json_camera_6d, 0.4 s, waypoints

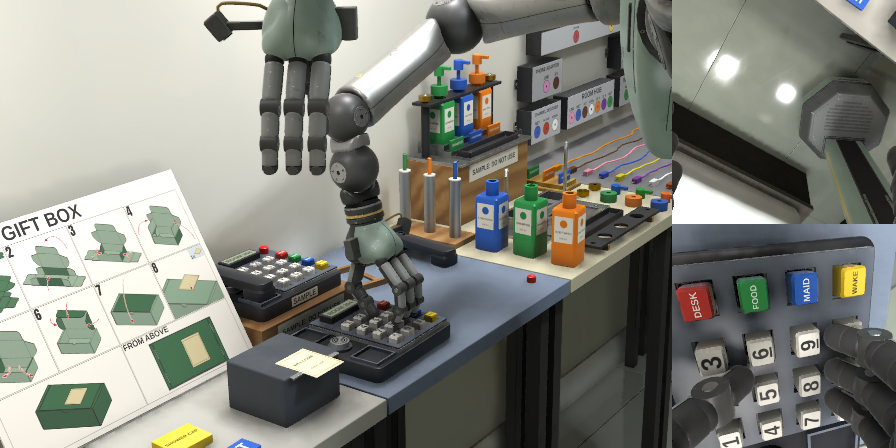R 80 137 1770, 22 96 16, 76 -7 -64, 43, tips 0 -28 142, 23 33 147, 0 33 147, -23 33 147. L -28 -86 1130, 3 95 31, 16 -32 94, 126, tips 0 76 145, 23 -74 147, 0 -74 147, -23 -74 147. Base. Camera 743, -3 -95 -31
{"right": {"position": [0.080, 0.137, 1.770], "rotation": [0.607, -0.267, 0.748, 0.763, -0.066, -0.643], "gripper": 0.043, "thumb": [0.000, -0.028, 0.142], "index": [0.023, 0.033, 0.147], "middle": [0.000, 0.033, 0.147], "ring": [-0.023, 0.033, 0.147]}, "left": {"position": [-0.028, -0.086, 1.130], "rotation": [-0.986, -0.018, 0.165, 0.162, -0.315, 0.935], "gripper": 0.126, "thumb": [0.000, 0.076, 0.145], "index": [0.023, -0.074, 0.147], "middle": [0.000, -0.074, 0.147], "ring": [-0.023, -0.074, 0.147]}, "base": [0.000, 0.000, 0.000]}

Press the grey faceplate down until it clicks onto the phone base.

{"right": {"position": [0.084, 0.129, 1.763], "rotation": [0.600, -0.269, 0.753, 0.759, -0.106, -0.643], "gripper": 0.063, "thumb": [0.000, -0.047, 0.148], "index": [0.023, 0.033, 0.147], "middle": [0.000, 0.033, 0.146], "ring": [-0.023, 0.033, 0.147]}, "left": {"position": [-0.031, -0.085, 1.130], "rotation": [-0.986, -0.018, 0.165, 0.162, -0.314, 0.935], "gripper": 0.126, "thumb": [0.000, 0.076, 0.145], "index": [0.023, -0.074, 0.147], "middle": [0.000, -0.074, 0.147], "ring": [-0.023, -0.074, 0.147]}, "base": [0.000, 0.000, 0.001]}
